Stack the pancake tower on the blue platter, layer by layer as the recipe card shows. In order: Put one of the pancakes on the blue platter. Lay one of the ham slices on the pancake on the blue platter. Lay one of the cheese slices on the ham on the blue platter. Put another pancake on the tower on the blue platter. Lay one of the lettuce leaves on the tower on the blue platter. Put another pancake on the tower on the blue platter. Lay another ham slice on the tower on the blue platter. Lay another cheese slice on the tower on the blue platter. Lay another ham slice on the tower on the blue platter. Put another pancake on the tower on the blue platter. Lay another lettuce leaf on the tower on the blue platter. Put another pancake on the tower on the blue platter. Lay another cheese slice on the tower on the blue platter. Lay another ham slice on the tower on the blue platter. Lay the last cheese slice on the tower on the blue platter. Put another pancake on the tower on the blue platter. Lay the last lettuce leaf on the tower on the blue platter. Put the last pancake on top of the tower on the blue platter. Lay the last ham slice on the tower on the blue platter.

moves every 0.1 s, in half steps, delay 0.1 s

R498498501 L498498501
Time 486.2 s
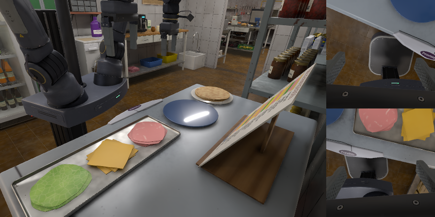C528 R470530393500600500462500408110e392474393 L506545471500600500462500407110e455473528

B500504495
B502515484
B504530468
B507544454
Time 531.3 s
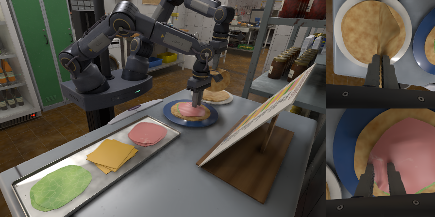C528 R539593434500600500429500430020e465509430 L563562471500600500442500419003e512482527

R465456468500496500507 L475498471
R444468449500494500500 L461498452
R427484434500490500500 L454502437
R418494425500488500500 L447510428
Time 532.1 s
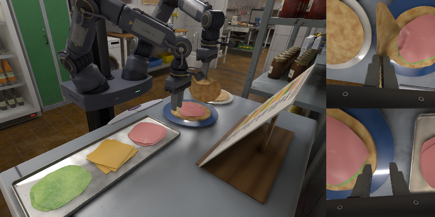C528 R511586407501600500440501420027e439495415 L543569443500600500442500419003e509485510

R422498428498488501500 L443546423
R421498426500486500500 L443548423
R421498429500486500500 L444546424
R419498427500488500500 L449550431
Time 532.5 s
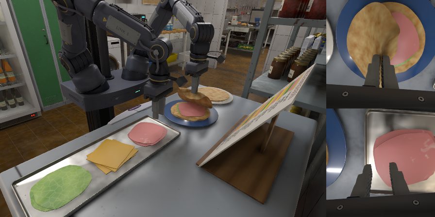C528 R493586391501600500449500414027e425492410 L531579426500600500442500419003e507492495

R419500427501488502500 L459550446
R420500424500488503500 L474550467
R422500428498486501500 L491546491e510524483
R428506436500486500500 L502540506
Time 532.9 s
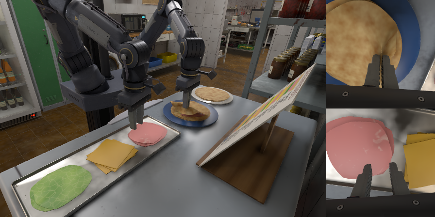C528 R476586374500600500458500409027e414491406 L525591418500600500442500419003e506499487

R442518448500488500500 L504528509
R457526459498488501500e479516478 L503516508
R470526472498486501500
R482518485500490500500
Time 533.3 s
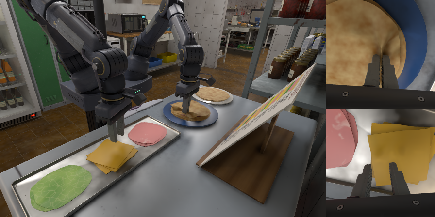C528 R466591365500600500467500406027e408494402 L525594419500600500442500419003e507500487

hold
R500498503
hold
L501504504
hold
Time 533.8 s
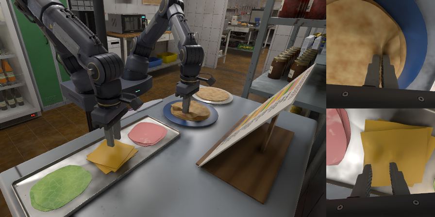C528 R465592364500600501468501405027e408495402 L526594419500600500442500419003e507500487

hold
hold
R502498503
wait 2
R500500503
R500514503
R500528503
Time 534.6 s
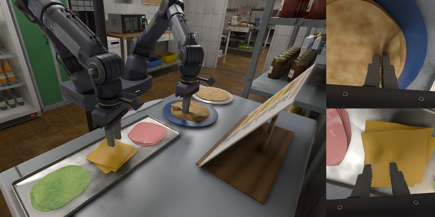C528 R465592364500600501468501405027e408495402 L526594419500600500442500419003e507500487

R500528503
R500520503
hold
hold
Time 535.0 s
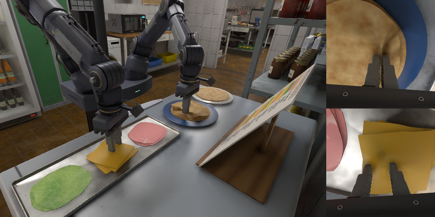C528 R465598364500600500468500405027e409497400 L525594419500600500442500419003e507500486

R500506503500500500497 L501502504500500500520
hold
hold
R500504503500500500496
hold
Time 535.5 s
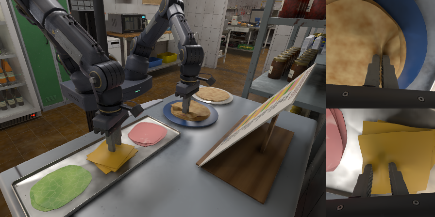C528 R465598364500600500468500405023e410497400 L526594419500600499442499419013e507500487

R500504503500500500497
hold
R498504504500500500497
hold
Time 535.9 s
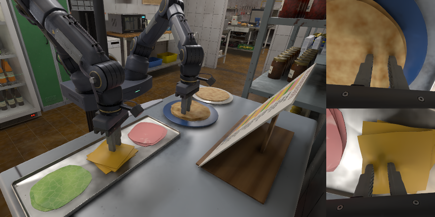C528 R465598364500600500468500405019e409497400 L526594419500600499442499419023e507500487

R498504504500500500497
hold
R500504503500498500497
hold
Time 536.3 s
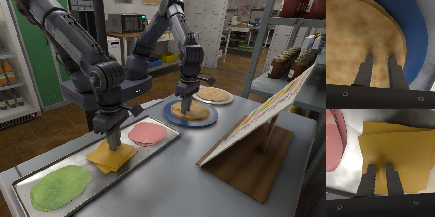C528 R465598364500600500468500405014e409496400 L526594419500600499442499419023e507500487

R498504504501500502497
hold
R500504503500500500497
hold
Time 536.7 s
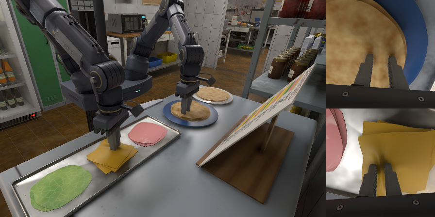C528 R465598364500600500468500405008e410497400 L526594419500600499442499419023e507500487

R498504504500500500497
hold
hold
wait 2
R498482504 L501486504
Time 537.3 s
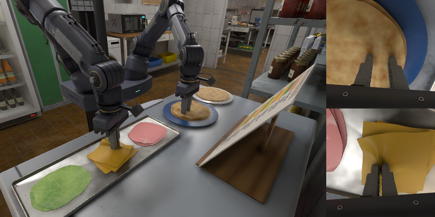C528 R465598364500600500468500405004e409496400 L526594419500600499442499419023e507500487

R498458504 L504468509
R501436504 L514458524
R505422507 L527458542500502500500
R521414517500498500500 L542472563500504500500
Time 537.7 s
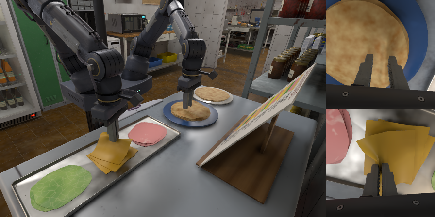C528 R465585364500600500468500405004e407492405 L529587423500600500441500419023e508495492

R539420531500494500500 L552488578500506500500
R561446545500492500500 L557498585500506500500
R576470556500492500500 L558500586500506500500
R585490562500492500500 L557500585
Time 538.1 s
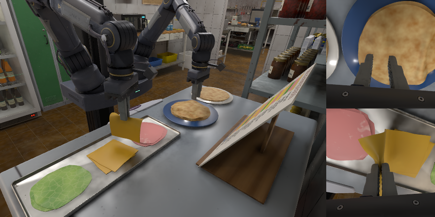C528 R478573373500600500473500404004e412489408 L541586441500600499438500422023e513490505

R584498561500492500500 L556498583500504500500
R581502560500492500500 L554498584502506499500
R583502562500492500500e562524501 L552500581502506499500
R583502562500492500500 L548508572500506500500
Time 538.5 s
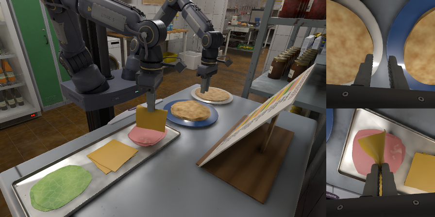C528 R497573386500600500479500402004e425493409 L553586458500600500435500424023e516488516

R584502561500492500500 L540516560500504500500
R585502562500492500500 L529518545500504500500
R583502562502494499500 L518516529500504500500
R579504567500492497500 L509510516
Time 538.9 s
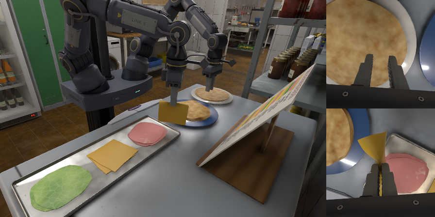C528 R516574399499600500484500401004e440498412 L561589468500600499432499427023e519489521

R571508570499492498500 L501502504502502499500
R557516577 L497498502
R544526587
R530534591
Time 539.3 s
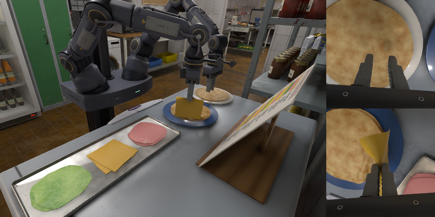C528 R529578416500600500488500401004e453502420 L561590469500600500431500427023e519489521

R517536591
R508536580e523510518
R504538565
R503542535
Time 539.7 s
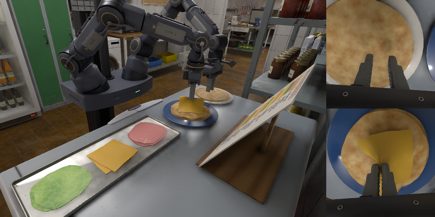C528 R532586433500600500488500401004e458504425 L561590469500600500431500427023e519489521

R499540508
R494532492
R495522489
R495512493
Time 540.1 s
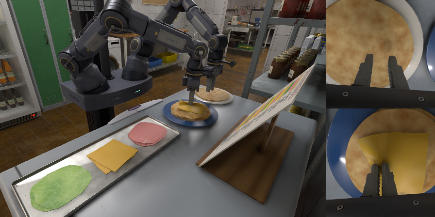C528 R533593434500600500487500401004e459506424 L561590469500600500431500427023e519489521

hold
R499502498500498500500
hold
hold
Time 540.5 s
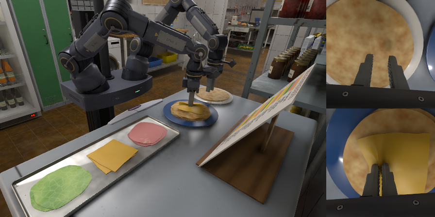C528 R533594433500600500488500401004e460507424 L561590469500600500431500427023e519489521

hold
R497502500500500500523
hold
hold
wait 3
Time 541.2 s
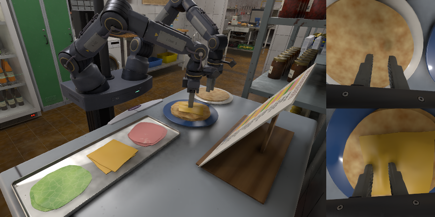C528 R533594433500600500488500401026e460507424 L561590469500600500431500427023e519489521

R497500500
R496486498
R495470496500502500500
R484458484500512500500 L497498500
R471458469500524500497
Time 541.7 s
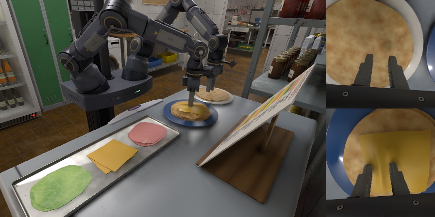C528 R532590433500600500486500401027e457504424 L561590469500600500431500427023e519489521

R456474451500532500500
R444490437500534500500
R439498430500536500497
R438500429500538500500
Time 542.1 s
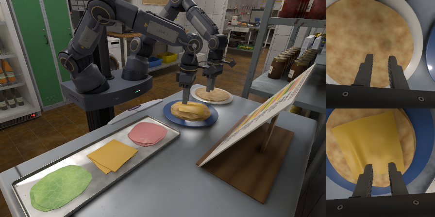C528 R522585421500600500463500407021e447498419 L561590469500600500431500427023e519489521

R440502432500536500500
R437502432500536500500
R436504430500536500500
R441508434500536500500e459494477
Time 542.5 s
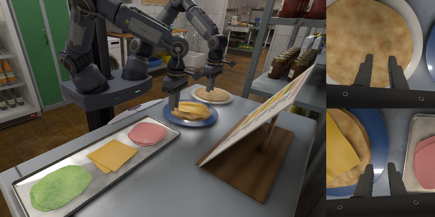C528 R510586408500600500442500419021e439494416 L561590469500600500431500427023e519489521

R449516441500536500500
R461524454500536500500
R470524467498536501500
R479520481498534501500
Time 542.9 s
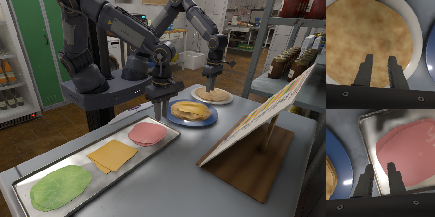C528 R499590394500600500420500441021e432494411 L561590469500600500431500427023e519489521

R489512491500522500500
hold
hold
hold
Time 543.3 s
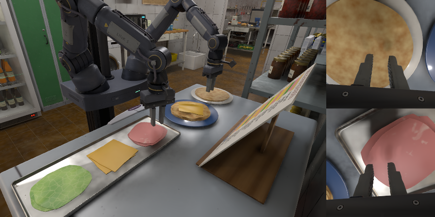C528 R497593392500600500413500451021e432494411 L561590469500600500431500427023e519489521

hold
R498498501
R497498500
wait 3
R498516501500498500500 L494508495
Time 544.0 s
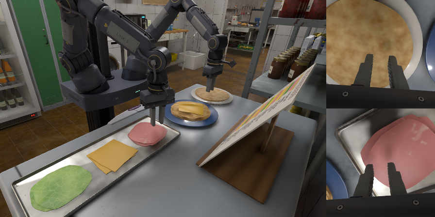C528 R497592392500600500413500451021e432494411 L561590469500600500431500427023e519489521

R499530498 L491516487
R499530498500498500500 L491522487
R499520498 L494522492
R498508501 L494518499
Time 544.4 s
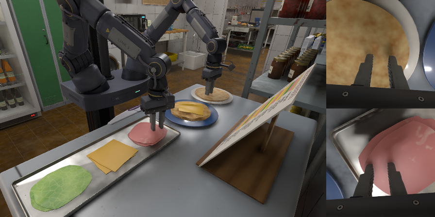C528 R497598392500600500413500450021e434496410 L559594466500600500431500427023e520491518

R498506501500500500497 L497512500
L499506498
hold
R498506501500498500497 L498504501500500500497
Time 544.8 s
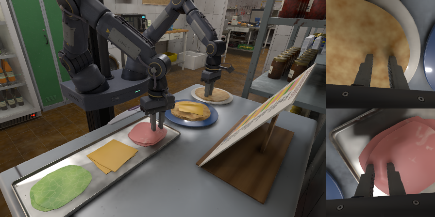C528 R497598392500600500413500450019e434496410 L559596466500600500432500427023e521491517

hold
R498506501500500500497
L498504501500500500496
R498506501500500500497
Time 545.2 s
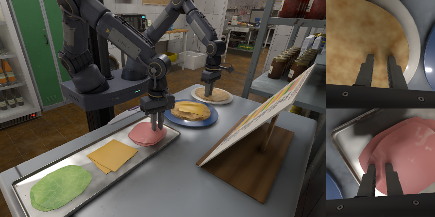C528 R497598391500600500414500450014e434496410 L559596466500600500432500427019e521491517

L498504501500500500497
R498506501500500500497
L498504501500500500497
R498506501500500500497
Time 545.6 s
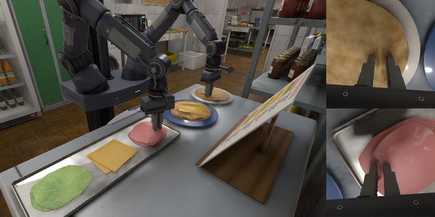C528 R497598391500600500414500450009e434496410 L559596466501600500432500427014e521491517

L498504501500500500497
hold
L498504501500500500497
hold
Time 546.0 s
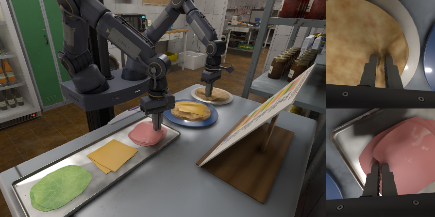C528 R497598391500600500413500450004e434496410 L559596466501600500432500427008e521491517

L498504501501500502497
hold
L498504501500500500500
hold
hold
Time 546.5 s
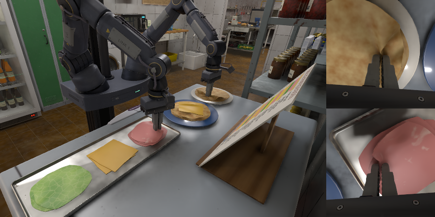C528 R497598391500600500413500450004e434496410 L559596466500600500432500427003e521491517

R497482502 L501486504
R497456502 L502468506
R498432501500498500500 L501448509
R500418503500496500500 L502434510500498500500
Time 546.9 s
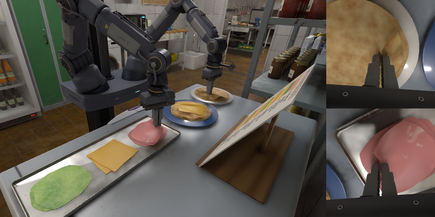C528 R497592391500600500414500450003e432494411 L560591467500600500432500427003e520490519

R501402504500494500500 L505422511500496500500
R504398509500490500500 L505418511500494500500
R521406527500488500500 L505420511500494500500
R541426547500488500500 L505428511500492500500
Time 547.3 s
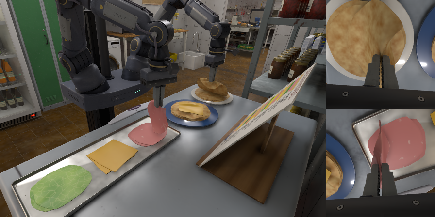C528 R498571393500600500417500445003e427488415 L561575469500600500434500425003e515485524

R556464563500490500500e538508512 L506442508500492500500
R566500573500490500500 L505454507500494500500
R571524577500490500500 L502464506500494500500
R569536574500490500500 L501474504500494500500
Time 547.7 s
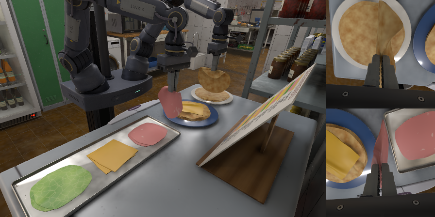C528 R513567409500600500422500437003e438490420 L563562471500600500439500421003e512482527

R567544570500488500500 L500486503500496500500
R566550566499490498500 L498494501500498500500
R566554566499494498500
R564552563502496499500
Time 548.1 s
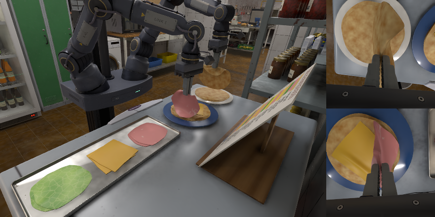C528 R529577424500600500427499432003e453498426 L563560471500600500440500420003e512482528

R556548556
R545544547
R528544529499500498500
R512544514
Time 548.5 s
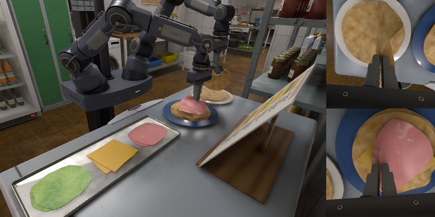C528 R539587433500600500427500431003e462505430 L563560471500600500440500420003e512482528

R500534503
R496522498
R496510498
R497504500
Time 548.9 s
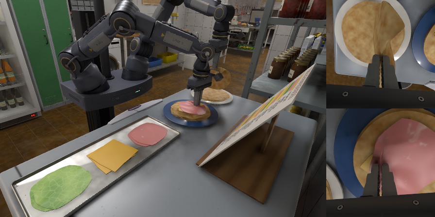C528 R540593434500600500427500432003e465509431 L563560471500600500440500420003e512482528

hold
hold
hold
hold
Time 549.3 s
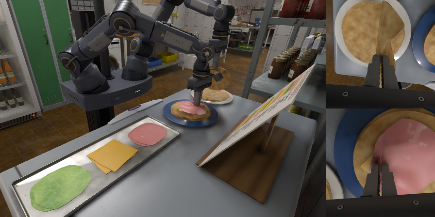C528 R540593434500600500427500432003e465509431 L563560471500600500440500420003e512482528

R497504500500500500517
hold
hold
hold
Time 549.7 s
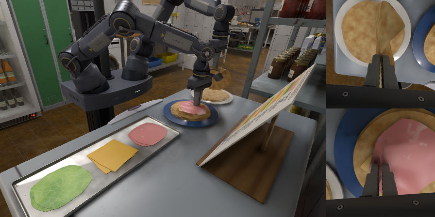C528 R540593434500600500427500432019e465509431 L563560471500600500440500420003e512482528

hold
R494504499
R494500499
R493484497
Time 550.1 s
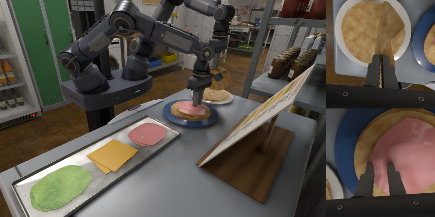C528 R540593434500600500427500432020e465509431 L563560471500600500440500420003e512482528

R490466492 L494498495
R477456477 L482498478
R460460457e463474468 L470498460
R442478435500504500500 L460502443
